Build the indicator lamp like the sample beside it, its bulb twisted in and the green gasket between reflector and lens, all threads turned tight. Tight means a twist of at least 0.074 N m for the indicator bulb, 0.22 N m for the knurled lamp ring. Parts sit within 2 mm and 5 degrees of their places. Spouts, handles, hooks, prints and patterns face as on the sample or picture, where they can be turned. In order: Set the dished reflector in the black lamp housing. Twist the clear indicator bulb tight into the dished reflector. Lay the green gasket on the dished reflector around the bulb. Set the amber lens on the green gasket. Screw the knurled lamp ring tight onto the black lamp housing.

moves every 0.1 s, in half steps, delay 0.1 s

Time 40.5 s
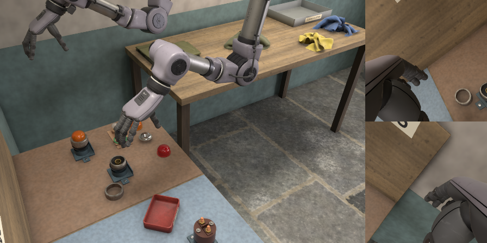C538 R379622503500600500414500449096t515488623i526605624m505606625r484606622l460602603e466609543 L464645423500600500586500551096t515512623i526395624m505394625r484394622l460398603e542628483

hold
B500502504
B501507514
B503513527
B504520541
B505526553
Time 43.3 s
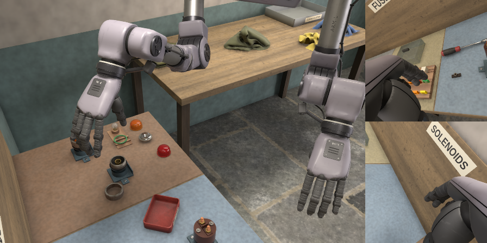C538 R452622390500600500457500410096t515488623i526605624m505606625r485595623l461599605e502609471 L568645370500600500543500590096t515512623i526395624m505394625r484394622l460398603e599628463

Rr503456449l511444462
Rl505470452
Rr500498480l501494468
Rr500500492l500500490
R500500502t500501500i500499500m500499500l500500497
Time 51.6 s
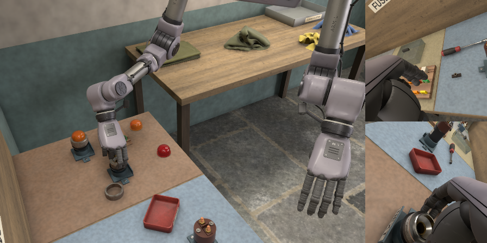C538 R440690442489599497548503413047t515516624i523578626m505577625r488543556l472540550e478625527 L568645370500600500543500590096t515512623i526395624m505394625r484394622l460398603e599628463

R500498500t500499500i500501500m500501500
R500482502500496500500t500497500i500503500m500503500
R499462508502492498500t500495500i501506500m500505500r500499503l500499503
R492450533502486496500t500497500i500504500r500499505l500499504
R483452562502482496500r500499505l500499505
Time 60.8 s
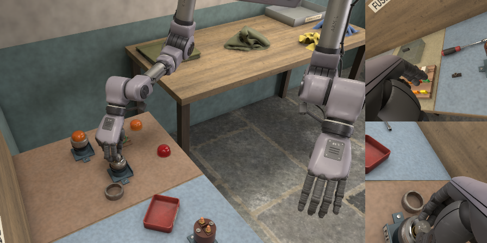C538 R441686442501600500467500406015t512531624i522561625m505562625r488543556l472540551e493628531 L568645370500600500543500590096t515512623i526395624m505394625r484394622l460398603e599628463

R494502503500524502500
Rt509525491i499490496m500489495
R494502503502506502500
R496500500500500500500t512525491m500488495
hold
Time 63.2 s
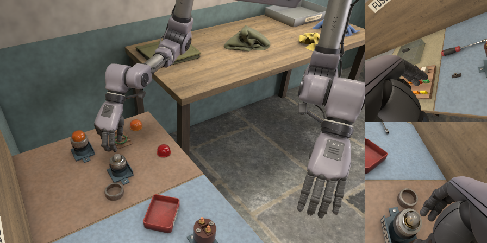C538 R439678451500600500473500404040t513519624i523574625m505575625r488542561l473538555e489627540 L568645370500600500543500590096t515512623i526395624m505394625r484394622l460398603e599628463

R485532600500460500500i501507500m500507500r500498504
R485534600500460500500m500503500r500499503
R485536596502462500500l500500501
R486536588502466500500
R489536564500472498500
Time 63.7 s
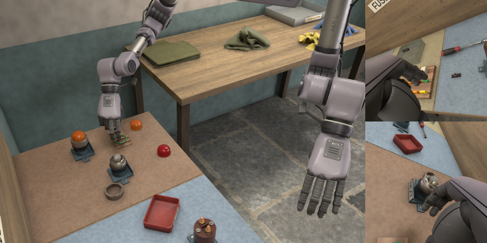C538 R435686477499600501509501400057t515511624i524583625m505583625r489540566l473538559e471613565 L568645370500600500543500590096t515512623i526395624m505394625r484394622l460398603e600627463

R494532537500478498500
R498520514500488500500
R500506502500496500500
hold
hold
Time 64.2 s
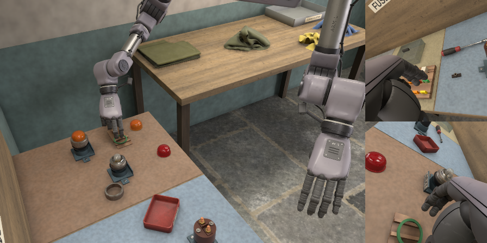C538 R434692484499600500522500402058t515510624i524583625m505583625r489540566l473537559e465608568 L568645370500600500543500590096t515512623i526395624m505394625r484394622l460398603e599628463

hold
hold
R502502500
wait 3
R502514498500502500500
R504530498500504500500
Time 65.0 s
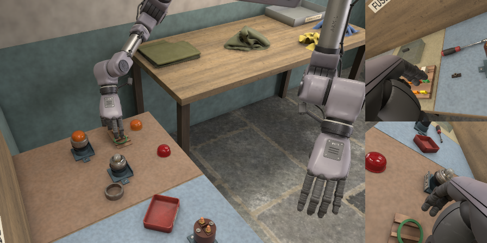C538 R434692484500600500522500402058t515510624i524583625m505583625r489540566l473537559e466608568 L568645370500600500543500590096t515512623i526395624m505394625r484394622l460398603e599628463

R504540500500504500500
R502540502500504500500
R500532500
R500522500
R500512500
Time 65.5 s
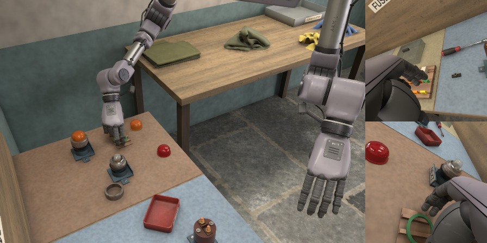C538 R435701484500600500519500402058t515510624i524583625m505583625r489540566l473537559e470613563 L568645370500600500543500590096t515512623i526395624m505394625r484394622l460398603e599628463

hold
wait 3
Rt500504500i500496500m500497500
Rt500506500i499495500m500495500
hold
Rt500505500i500496500m500495500
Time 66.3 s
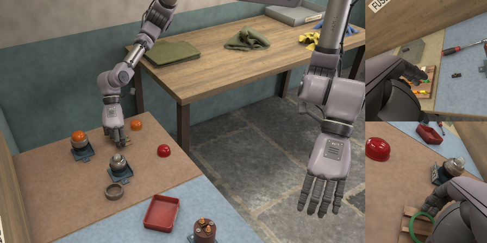C538 R435703484500600500519500402052t515513624i523580625m505581625r489540566l473537559e471614562 L568645370500600500543500590096t515512623i526395624m505394625r484394622l460398603e599628463

Rt500504500i500495500m500495500
Rt500499500i500500501m500500501
Rt501504499i500499500m500499499r500500499
Rt501509499i500497500m500497499r500500497l500500498
Rt501512498i500495499m500495498
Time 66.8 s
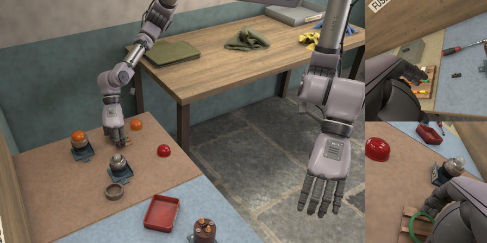C538 R435702484500600500519500402047t515516624i523577625m505578625r489540566l473537559e471614562 L568645370500600500543500590096t515512623i526395624m505394625r484394622l460398603e599628463

Rt500511499m500495499r500500497l500500497
R500488498t500511499i500493499m500493499r500500497
R500468498500498500500l500500498
R499446490500496500500t501511499r500500497l500500498
R503426472500496500500m500494499r500501497l500500498
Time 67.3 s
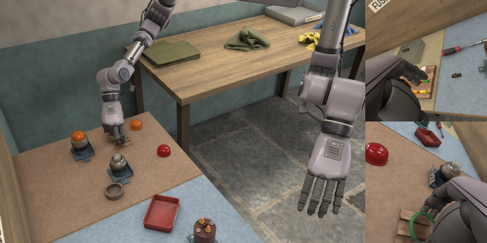C538 R435698483500600500520500402045t514516624i523576625m505577625r489540561l473537556e470613564 L568645370500600500543500590096t515512623i526395624m505394625r484394622l460398603e599628463

R508424443500494500500
R513438414500492500500i500495499m500495499r500501497l500501498
R514454396500494498500
R516462390500494498500
R514470394500494500500r500501499l500501498
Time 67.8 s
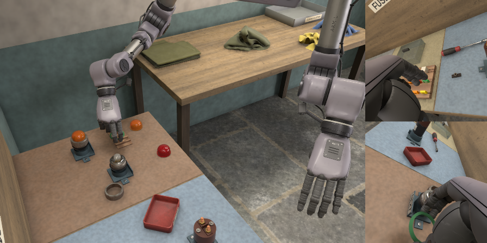C538 R437682463500600500525500403045t514516624i523576625m505577625r488541557l473538553e469616557 L568645370500600500543500590096t515512623i526395624m505394625r484394622l460398603e599628463

R514476394500494500500
R513494414500494500500
R508520447500494500500
R504528479
R502518496
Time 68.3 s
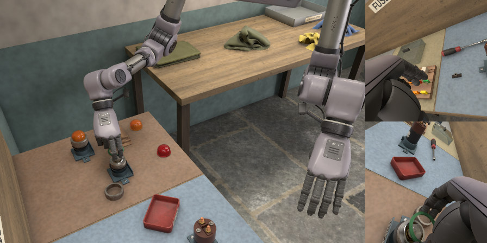C538 R441681442500600500530500405045t514517624i523576625m505577625r488542556l472539551e475624531 L568645370500600500543500590096t515512623i526395624m505394625r484394622l460398603e599628463

hold
hold
hold
R500512500
R500524500
R502528500
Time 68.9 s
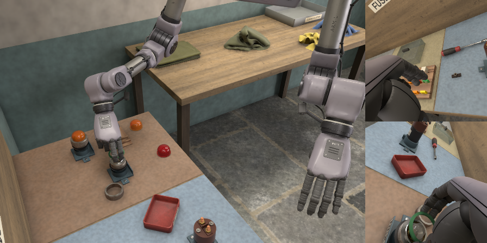C538 R441683442500600500530500405045t514517624i523576625m505577625r488542556l472539551e476625530 L568645370500600500543500590096t515512623i526395624m505394625r484394622l460398603e599628463

R500524500
R500520500
R500516500
hold
R500504502
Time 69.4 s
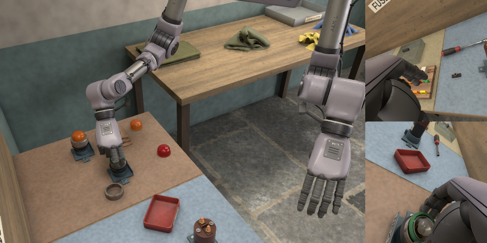C538 R441689442500600500530500405045t514517624i523576625m505577625r488542556l472539551e477625528 L568645370500600500543500590096t515512623i526395624m505394625r484394622l460398603e599628463

hold
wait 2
Rt501508499i500496500m500496499l500501500
Rt500502500i500499500m500499500
Rt500499500i500501500m500501500l500499500
R500500500500498500500l500499500
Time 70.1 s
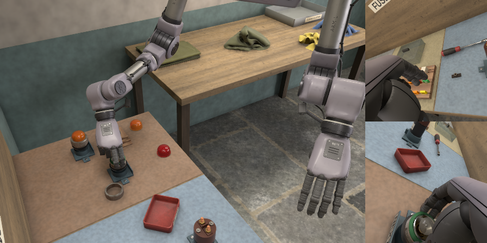C538 R441689442500600500530500405046t515516624i523577625m505578625r488542556l472540551e478625528 L568645370500600500543500590096t515512623i526395624m505394625r484394622l460398603e599628463

Rt500499500i500501500m500501500
R500496500t500499500i500501500m500501500
R500482500t500497500i500503500m500504500
R500462504500498500500t500495500i500505500m500504500r500499503l500499503
R501444524500496500500t501496500r500498506l500499505
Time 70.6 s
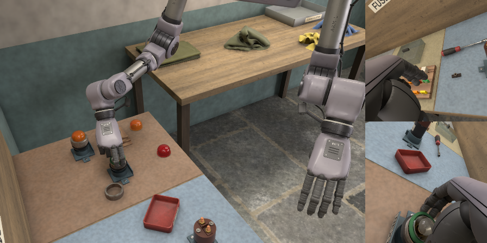C538 R441688442500600500531500405050t514514624i523579625m505580625r488542556l473539551e477625528 L568645370500600500543500590096t515512623i526395624m505394625r484394622l460398603e599628463

R504440550500494500500r500497507
R507468580500494500500r500499506l500500505
R511498597500494500500r500500504
R512516605500494498500
R510522606500494498500t500501500r500500502l500500501
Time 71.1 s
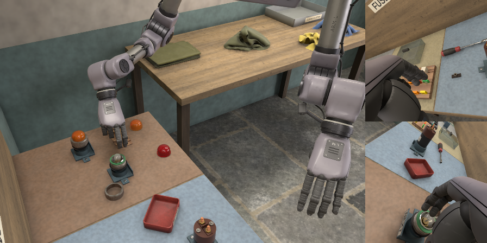C538 R442678458499600500536500407058t515510624i524583625m505583625r489540564l473538558e472620549 L568645370500600500543500590096t515512623i526395624m505394625r484394622l460398603e600628463

R508524608500494500500
R510522606500494500500
R510522606500494498500
R510524606500494498500
R508524604500494500500
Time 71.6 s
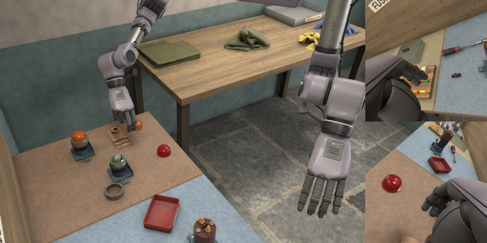C538 R445684486500600500541500409057t515511625i524583625m505583625r489540566l473538559e464603574 L568645370500600500543500590096t515512623i526395624m505394625r484394622l460398603e600627463

R508526594500494500500
R506528568
R504528540500498500500
R504520516
hold
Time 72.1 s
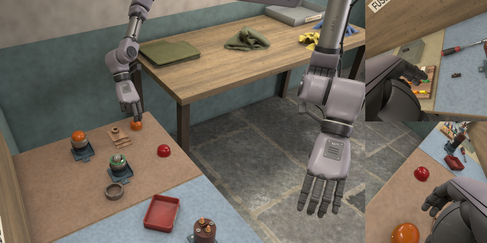C538 R446691507500600499544500410057t515511625i524583625m505583625r489540566l473538559e460590584 L568645370500600500543500590096t515512623i526395624m505394625r484394622l460398603e599628463

hold
hold
R500514500t500501500i500499500m500499500
R500530500t500504500i500497500m500498500r500500499
R500538500t500501500i500499500m500499500r500501500
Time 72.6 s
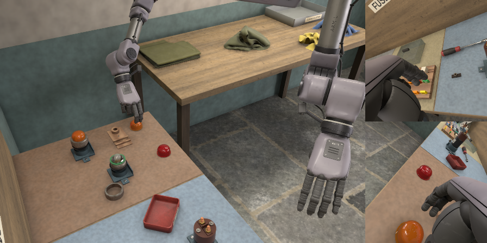C538 R446693507500600500545500411057t515511625i524583625m505583625r489540566l473538559e461592583 L568645370500600500543500590096t515512623i526395624m505394625r484394622l460398603e599628463

R500540500502500500500r500500501
R500532498r500500501
R500522498
R500512500
hold
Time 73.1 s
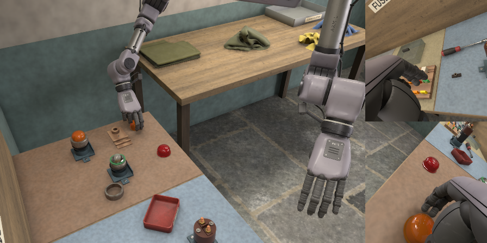C538 R447702507500600500545500410055t515512625i524582625m505582625r489540567l473538559e467601579 L568645370500600500543500590096t515512623i526395624m505394625r484394622l460398603e599628463

hold
hold
Rt500503500i500496500m500496500
Rt500505500i500495500m500495500
Ri500495500m500495500
Rt500504500i500495500m500495500
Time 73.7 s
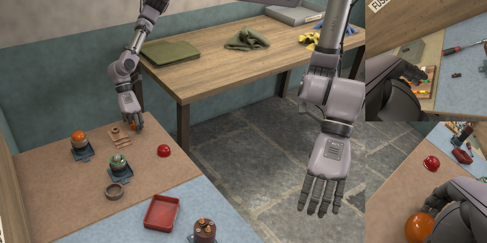C538 R447702507500600500545500411048t515515625i523578625m505578625r489540567l473538559e468602579 L568645370500600500543500590096t515512623i526395624m505394625r484394622l460398603e599628463

Rt500504500i500496500m500495500
Rt500504500i500496500m500495500
Rt500501500i500501500m500499500
Rt500505499i500499500m500498499r500500499
Rt500510498i500497499m500497498r500500497l500500498
Rt501512498i500494499m500495498
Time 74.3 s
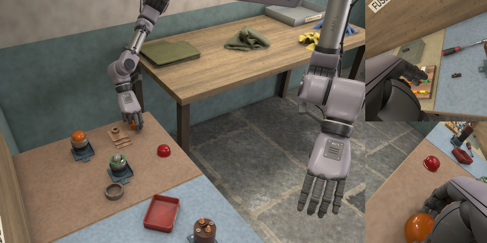C538 R447702507500600500545500411043t515517625i523575625m505574626r489540566l473538559e468602579 L568645370500600500543500590096t515512623i526395624m505394625r484394622l460398603e599628463

R499496492r500500497l500500497
R497488476i500494500m500493499r500500497
R495478454500498500500r500500497l500500498
R494468430r500500497l500500498
R492460414500496500500t500511498r500500497l500500498
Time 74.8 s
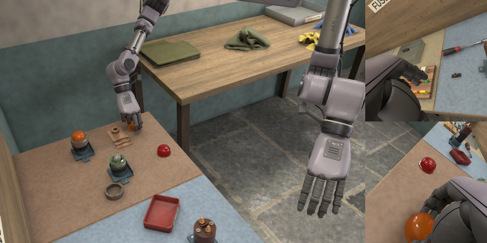C538 R446700502500600500545500411040t515518624i523574625m505574625r489540562l473538556e468603577 L568645370500600500543500590096t515512623i526395624m505394625r484394622l460398603e599628463

R492456408
R490456409500496500500r500501497l500501498
R490456407
R490456407500496500500
R492456406500496500500r500501499l500501498
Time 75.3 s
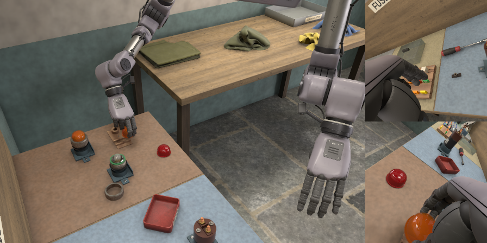C538 R444689478500600500548500412040t515518624i523574626m505574625r488541557l473539553e468612563 L568645370500600500543500590096t515512623i526395624m505394625r484394622l460398603e599628463

R492456406500496500500
R492456406500496500500
R489460405500496500500
R489468405498496500500
R494490426498496500500
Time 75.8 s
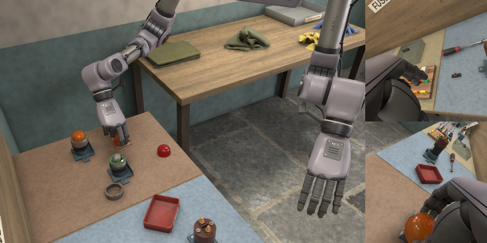C538 R441677453500600501551500414040t515518624i523574626m505574625r488542556l472540551e469621540 L568645370500600500543500590096t515512623i526395624m505394625r484394622l460398603e599628463

R497516458
R498526486
R500516498
hold
hold
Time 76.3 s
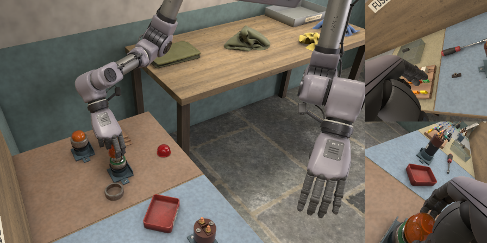C538 R440679442500600500553500415040t515518624i523574626m505574625r488542556l472540551e471623527 L568645370500600500543500590096t515512623i526395624m505394625r484394622l460398603e599628463

hold
R500512500
R500522498t502511499r500501499l500501500
R502524498
R500522500
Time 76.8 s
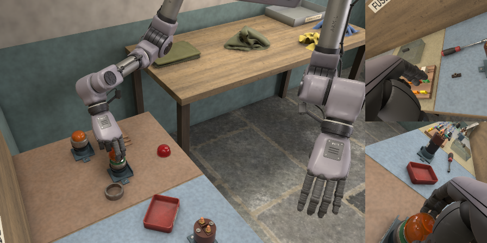C538 R440682442500600500553500415040t515518624i523574626m505573625r488543556l472540551e472623526 L568645370500600500543500590096t515512623i526395624m505394625r484394622l460398603e599628463

R500518500
R500514500
R500508500
hold
hold
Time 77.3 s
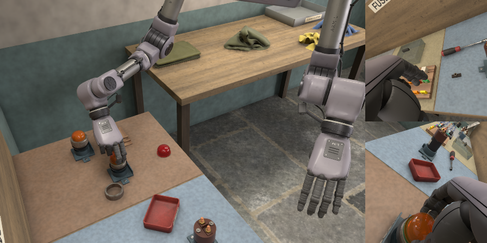C538 R440685442500600500553500415040t516518625i523574626m505573625r488543555l472541551e472623524 L568645370500600500543500590096t515512623i526395624m505394625r484394622l460398603e599628463

hold
hold
R500500500502498500500t500508499i500496499m500497499
Rt500502500i500499500m500499500
Rt500499500i500501500m500501500
hold
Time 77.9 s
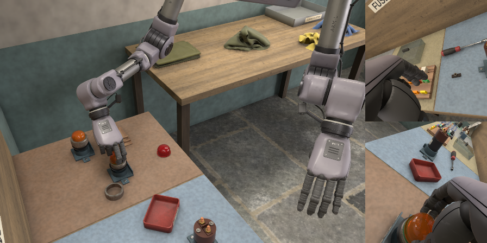C538 R440685442500600501553500415041t516518625i523574625m505574625r488543555l472541551e472623524 L568645370500600500543500590096t515512623i526395624m505394625r484394622l460398603e599628463

Rt500499500i500501500m500501500
R500498500t500499500i500501500m500501500
R500482500500498500500t500496500i500504500m500504500
R500464496500496500500t500494500i501507500m500507500r500498504l500498503
R497450476500494500500t500492500i501509500m500510500r500497506l501497505
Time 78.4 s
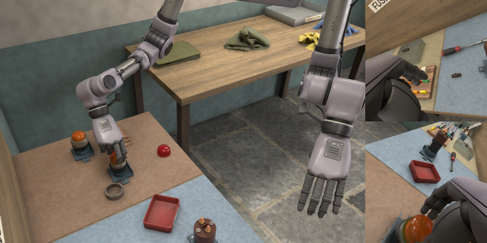C538 R440683442500600501554500416048t516514625i523578626m505577626r488543555l472540551e472623524 L568645370500600500543500590096t515512623i526395624m505394625r484394622l460398603e599628463

R497450452500494500500t500493500i501508500m500509500r500498508l501498506
R496482426500494500500l500499505
R496524414500494500500t499498500r500500504l500500504
R499554422500494500500
R498568442500494500500r500500502
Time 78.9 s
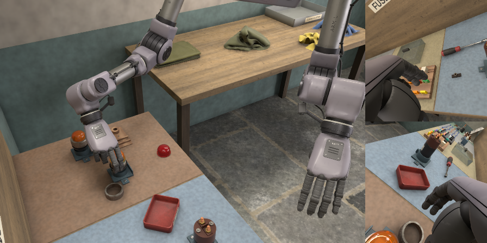C538 R439680425500600500559500419066t515506625i524587626m505587626r489540565l473538559e471621509 L568645370500600500543500590096t515512623i526395624m505394625r484394622l460398603e599628463

R499564472500494502500
R501550490498496502500
R502528498
hold
hold
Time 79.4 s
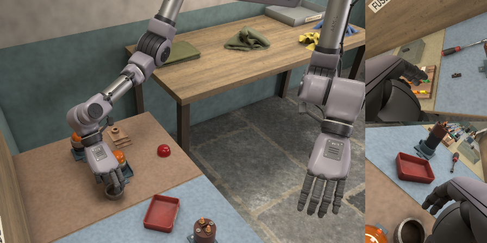C538 R440692420500600500562500421066t515506625i524587626m505587626r489540566l473538559e471615493 L568645370500600500543500590096t515512623i526395624m505394625r484394622l460398603e599628463

hold
R498516502
R498530502
R500538500
R500538500
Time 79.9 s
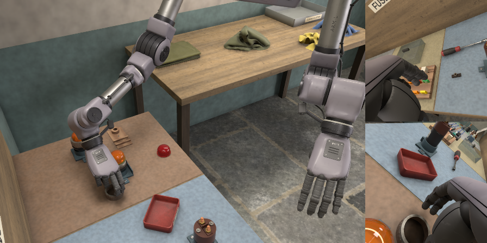C538 R439696420500600500562500421066t515506625i524587626m505587626r489540566l473538559e470614492 L568645370500600500543500590096t515512623i526395624m505394625r484394622l460398603e599628463

R500534500
R500524500
hold
R500502500
hold
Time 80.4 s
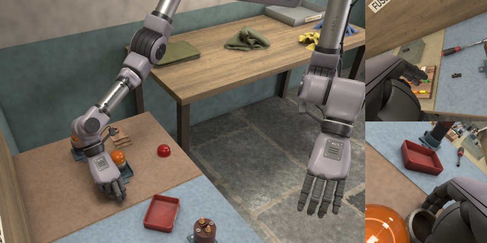C538 R439703420500600500562500421066t515506625i524587626m505587626r489540566l473538559e468609485 L568645370500600500543500590096t515512623i526395624m505394625r484394622l460398603e599628463

hold
Ri500499500m500498500
Rt500503500i500496500m500495500
hold
Ri500496500m500495500
Rt500503500i500496500m500495500
Ri500495500m500495500
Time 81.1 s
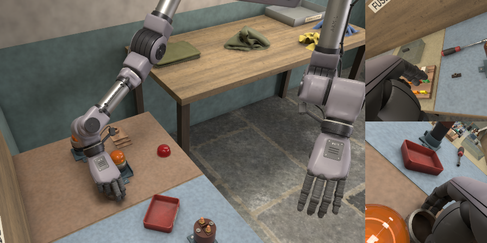C538 R439703420500600500562500421058t515509625i524583626m505582626r489540566l473538559e468609485 L568645370500600500543500590096t515512623i526395624m505394625r484394622l460398603e599628463

Rt500503500i500495500m500495500
Rt500499500i500500499m500499500
Rt501509499i500497499m500496498r500500499l500500499
Rt501518498i500493499m500492498r500500497l500500497
R500498500t502525496i499489499m500489497
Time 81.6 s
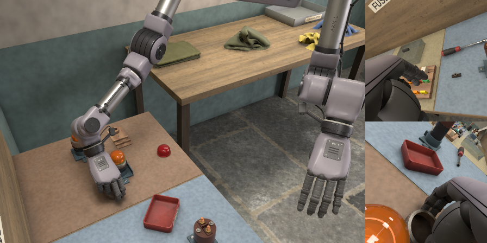C538 R439703420500600500562500421054t515510625i523580625m505579625r489540565l473538559e468609485 L568645370500600500543500590096t515512623i526395624m505394625r484394622l460398603e599628463

R500488500500494500500t501523497r500500497
R498474500500484500500t501524496i499487498m500486497r500500497l500500498
R498454500500476500500l500500498
R498436498500470500500r500500497l500500498
R500428502502466500500l500501498
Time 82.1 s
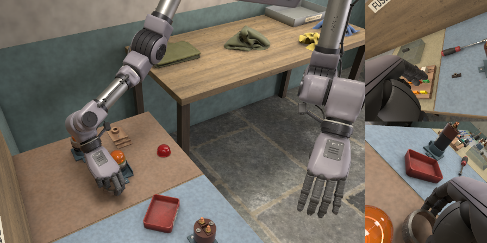C538 R439695420500600500571500430052t514511624i523579625m505578625r489540561l473538555e468610486 L568645370500600500543500590096t515512623i526395624m505394625r484394622l460398603e599628463

R500420504502464500500r500501497l500501498
R502422516500464498500
R502432534500462498500i499488499r500501498l500501498
R502454558502462498500
R504474574502462500500t503524497r500501498
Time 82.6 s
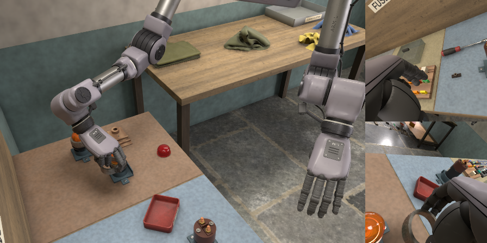C538 R439676425499600500591500458052t514511624i523579625m505578625r488542557l472539552e467612491 L568645370500600500543500590096t515512623i526395624m505394625r484394622l460398603e599628463

R505494578502464500500
R504506570500468498500
R501516548500474498500
R501520526502480498500
R503512508502488498500
